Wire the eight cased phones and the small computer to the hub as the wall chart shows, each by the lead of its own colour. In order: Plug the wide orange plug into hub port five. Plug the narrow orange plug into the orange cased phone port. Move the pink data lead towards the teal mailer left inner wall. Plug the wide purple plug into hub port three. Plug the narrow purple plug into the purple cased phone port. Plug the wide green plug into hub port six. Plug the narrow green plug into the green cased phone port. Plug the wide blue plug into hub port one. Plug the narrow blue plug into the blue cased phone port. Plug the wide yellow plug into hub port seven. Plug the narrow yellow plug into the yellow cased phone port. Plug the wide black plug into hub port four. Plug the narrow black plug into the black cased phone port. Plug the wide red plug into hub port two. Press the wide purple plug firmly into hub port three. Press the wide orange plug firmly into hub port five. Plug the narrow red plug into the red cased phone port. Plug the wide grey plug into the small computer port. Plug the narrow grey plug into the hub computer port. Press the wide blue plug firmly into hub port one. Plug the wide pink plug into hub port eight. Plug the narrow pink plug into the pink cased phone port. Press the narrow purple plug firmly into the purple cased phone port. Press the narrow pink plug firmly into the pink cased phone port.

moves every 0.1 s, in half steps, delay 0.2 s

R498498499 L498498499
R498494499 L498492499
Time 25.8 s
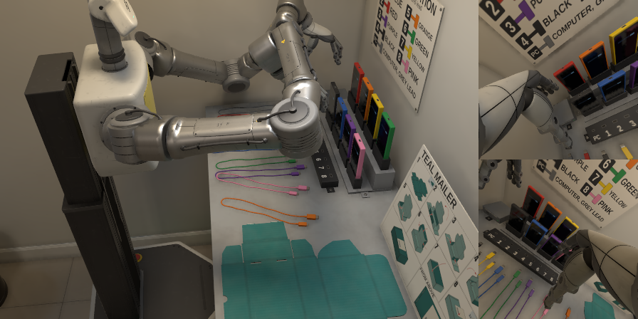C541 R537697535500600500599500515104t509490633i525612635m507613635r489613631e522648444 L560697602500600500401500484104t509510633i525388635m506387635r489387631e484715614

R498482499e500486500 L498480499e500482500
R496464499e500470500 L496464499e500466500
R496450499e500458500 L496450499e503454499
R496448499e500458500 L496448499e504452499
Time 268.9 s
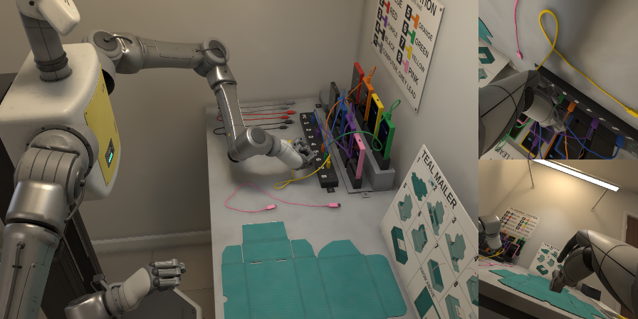C541 R455733413581544538547412502009t517533622i518568624m507547581r489544571e396688322 L544739538561515578449432553007t517466622i518433624m506453580r489457571e470678582

L491496520532496555500
L493498521527498557500
L492500523524500558500
L489502524519504559500
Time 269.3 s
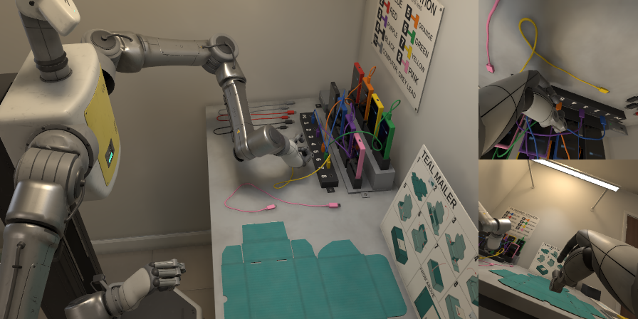C541 R455733413581544538547412502009t517533622i518568624m507547581r489544571e396688322 L542739542554514583474409532007t517466622i518433624m506453580r489457571e475673578

L489504524511506561500
L488506525507508561500
L490508526503510561500
L492506527498512561500e513476486
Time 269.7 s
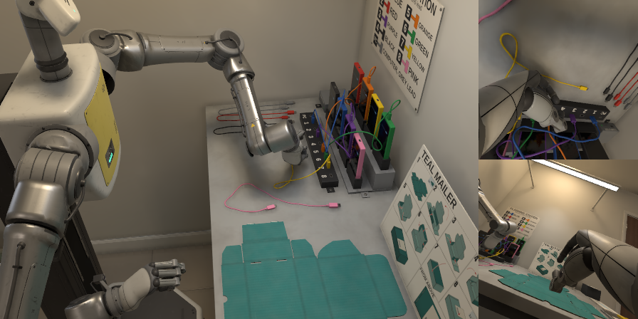C541 R455733413581544538547412502009t517533622i518568624m507547581r489544571e396688322 L540740547549523584515403518007t517466622i518433624m506453580r489457571e480667573

L494506528492514560500
L495504529488514558500
L495504529485516557500
L495506531479518554500
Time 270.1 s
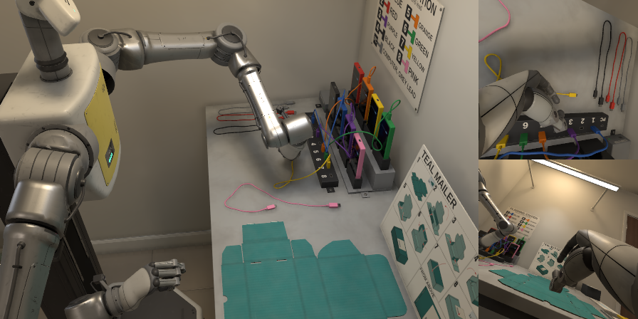C541 R455733413581544538547412502009t517533622i518568624m507547581r489544571e396688322 L538742553543543579557419514007t517466622i518433624m506453580r489457571e482662571

L495506531474520552500
L496508533470520550500
L496510533467522547500
L494512532463524542500
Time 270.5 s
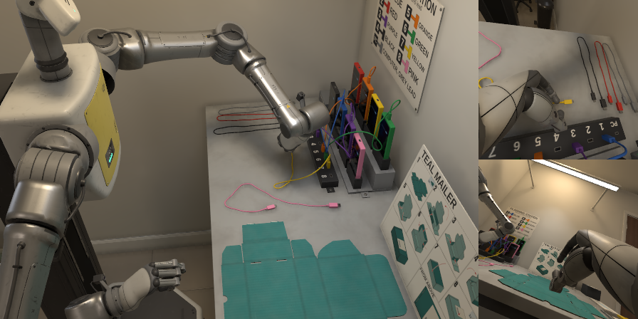C541 R455733413581544538547412502009t517533622i518568624m507547581r489544571e396688322 L536744558530569566586450513007t517466622i518433624m506453580r489457571e483661571

L495512531460524539500
L494512528461522532500
L494512522463518527500
L493510514471514520500
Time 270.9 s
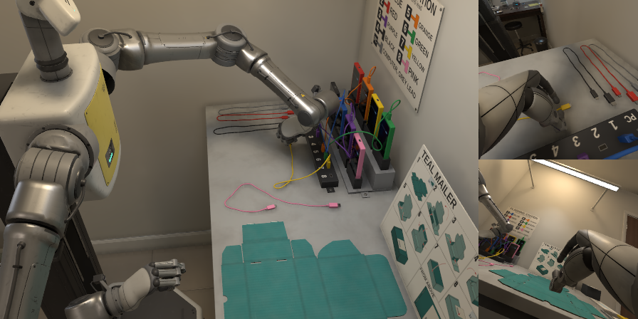C541 R455733413581544538547412502009t517533622i518568624m507547581r489544571e396688322 L535748564513590541598483506007t517466622i518433624m506453580r489457571e482663571

L493508510479512512500
L496504505489506506500
L496500503496502503500
hold
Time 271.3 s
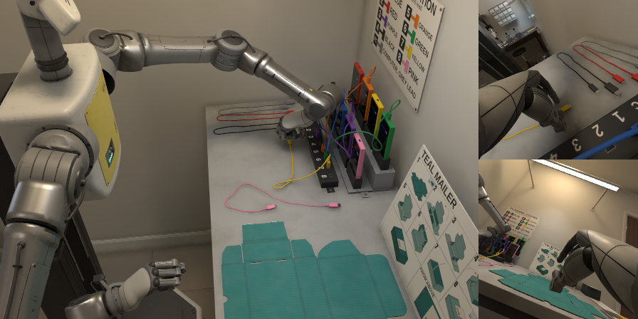C541 R455733413581544538547412502009t517533622i518568624m507547581r489544571e396688322 L534751566502598519600499497007t517466622i518433624m506453580r489457571e482666569

hold
hold
hold
hold
hold
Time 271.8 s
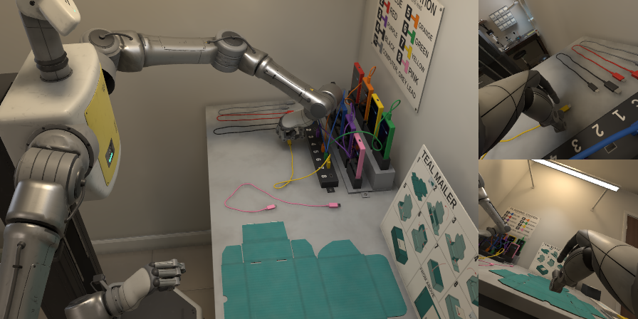C541 R455733413581544538547412502009t517533622i518568624m507547581r489544571e396688322 L534751566500599517600500496007t517466622i518433624m506453580r489457571e482667569

hold
L495510491500488500500
L495522482500478500500
L495528487500484500500
L496526498
L496526505
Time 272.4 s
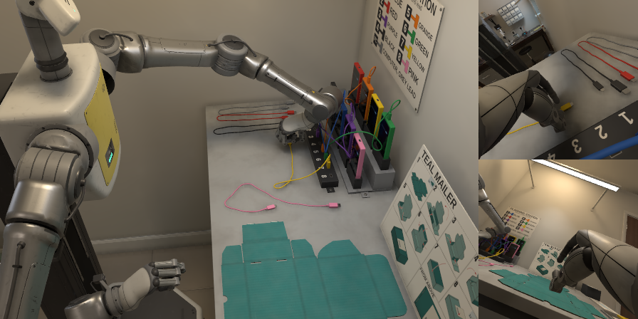C541 R455733413581544538547412502009t517533622i518568624m507547581r489544571e396688322 L533755564499599517600500507007t517466622i518433624m506453580r489457571e483670566

L496524503
L496520500
hold
Lt500494499i500505499m500500498r500500498
